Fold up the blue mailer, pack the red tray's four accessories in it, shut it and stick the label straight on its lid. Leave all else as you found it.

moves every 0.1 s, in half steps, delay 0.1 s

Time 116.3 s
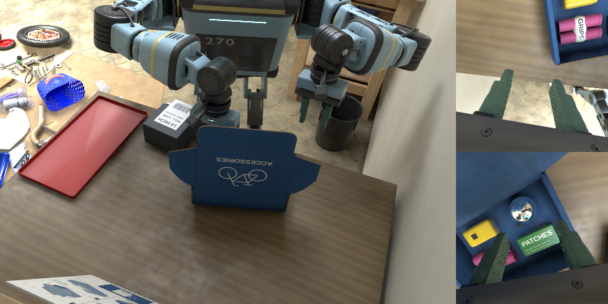C547 R494687426500599485415508552053e433637479 L560678440497599486415505553045e623648486

R461444515514562485497e467472517 L496476459498542509500
R459444514512562484500e465468519 L496470449497552510500
R459444514512562484496e464478518 L495468444496558512500
R460444512514562485500e465482519 L495468444496558512500
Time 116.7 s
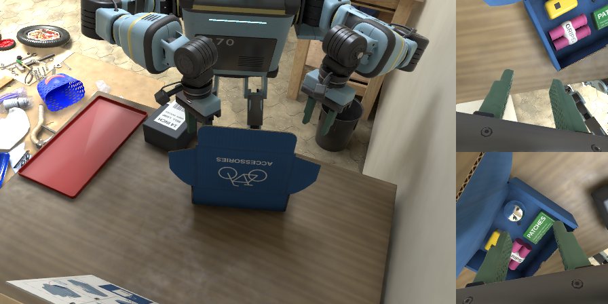C547 R487676429507599492445510583046e425632483 L559672430485598488438500579045e620648484

R462452501514560485500e476482515 L495472444496558512500
R465456476512560484500e490490507 L495474441496560512500
R470466454512556487500e511496498 L493480440496558512500
R477482437510546490500 L494490438496554512500
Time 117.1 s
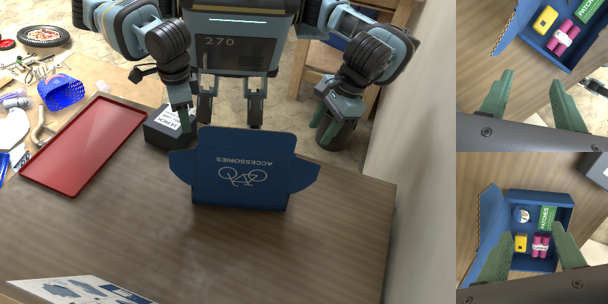C547 R478666423517599498492504600046e423629485 L558666415471596497483498599045e610645479

R487494435506534492497 L496500442497548510500
R491498446505524494497 L497502455497538508500
R493498462502518497500 L496502469496526505500
R496498482 L499502484497514500500
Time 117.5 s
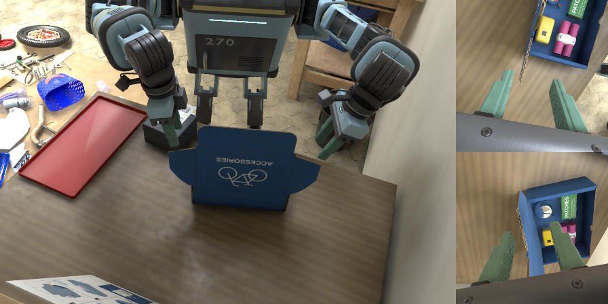C547 R476665413520598498509500600043e432631481 L557667407465594503508499600045e595642474

L501500496498504499500
hold
hold
hold
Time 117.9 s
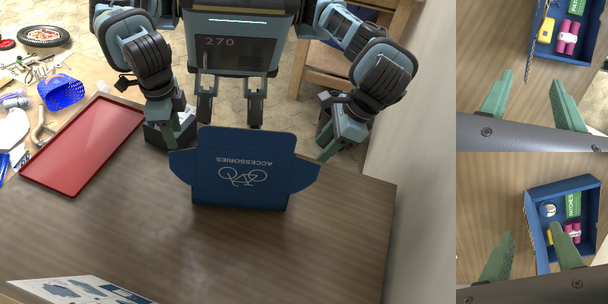C547 R476665412520598498509500600043e432631481 L557667406466594503509500600045e593641474

hold
R504518498501500498497 L494520501502498501496
R510538497503500500493 L487538500
R512552494503498500500 L483550499503500500496
R512550494503498500500 L483548499503500500494
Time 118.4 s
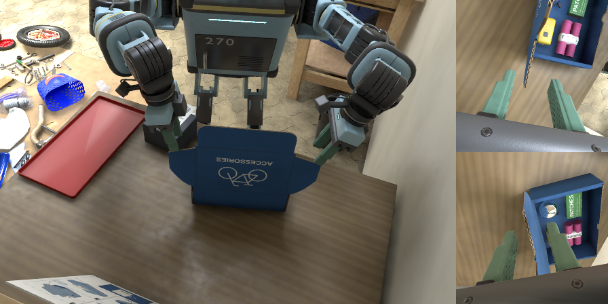C547 R478672412521598499509499600036e433634480 L555673406466594504509499600037e595646474

R508544496 L484542501
R507532498 L489530502503498500500
R504518498
R500504500501500498497 L498504499500500500500
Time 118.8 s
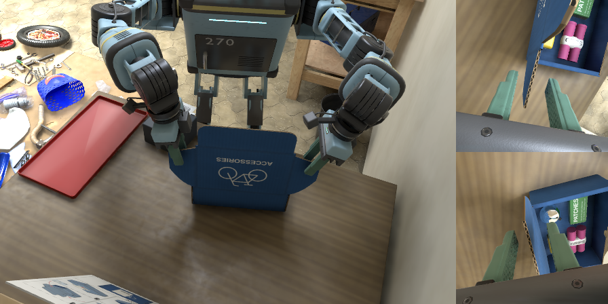C547 R479679411521598500508498600036e433638479 L552680406466594506508497600035e594650473

hold
R500500500500500500494 L500502500500500500494
R500500500
R502500501500500500494 L502500501500500500494
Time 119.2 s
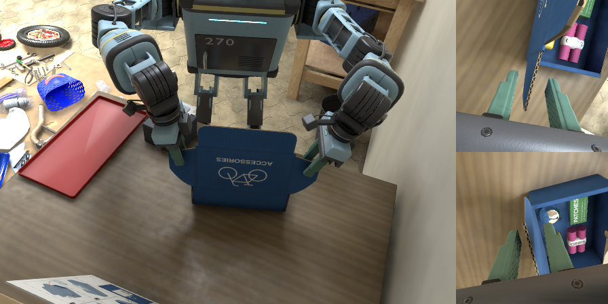C547 R479679411521598500508498600028e433638479 L552680406466594505508497600029e594650473

hold
R500500500500500500494 L500500500500500500494
hold
R500500500500500500494 L500500500500500500494
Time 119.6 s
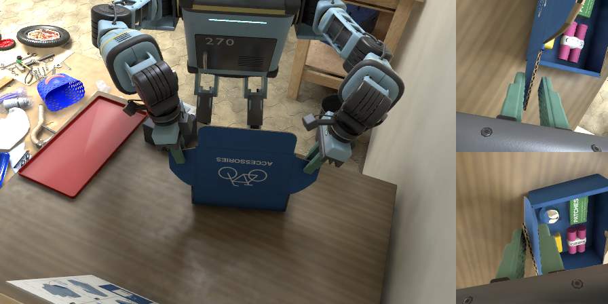C547 R479679411521598500508498600016e433638479 L552680406466594505508497600017e595650473

hold
R500500500500500500497 L500500500500500500497
hold
R500500500500500500497 L500500500500500500497
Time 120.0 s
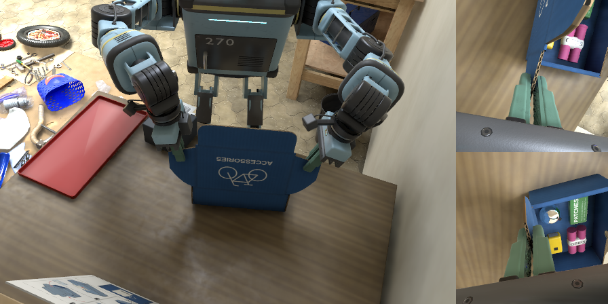C547 R479679411521598500508498600005e433638479 L552680406466594505508497600006e595650473

hold
hold
hold
R501500506500516500500 L499500504500486500500e520498503
R503500510502532501504 L500500510501468498500
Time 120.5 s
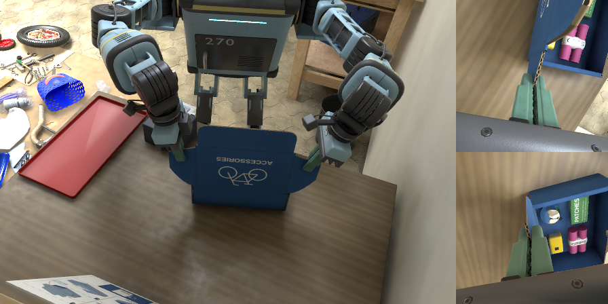C547 R479679411521598499513498599003e432638479 L552680406466594504503497600002e597650474

R505500514500546503500 L499500514501452498500
R505500516499558502500 L495500516501442498500
R508500516499564502500 L494500518501438498500
R511500516502564501500e489474512 L492500517501436498500
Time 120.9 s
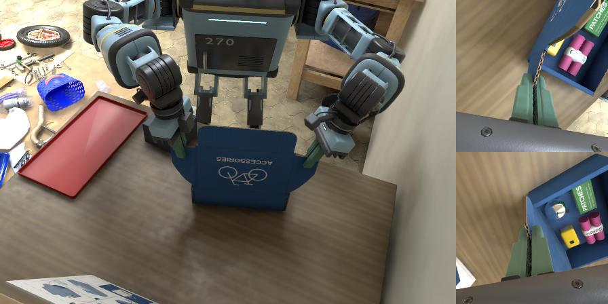C547 R480679415518598491552498585003e425635482 L552680410468594489463498593002e608653477

R512500514502564501500 L489500514501436498500
R513500512500564503500 L489500514501436498500
R514500511499564502500 L488500513501436498500
R516500512496564502500 L486500515498436499500e502486501
